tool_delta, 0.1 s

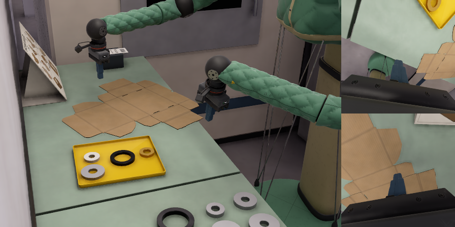R -300 749 1772, 0 100 0, -56 0 83, 0. L 141 732 1364, -8 97 23, -61 -23 76, 0. Base. Camera 875, 0 47 88, 100 -1 0

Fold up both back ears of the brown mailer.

R494518516501500497501 L507543530505503498500 B500500500
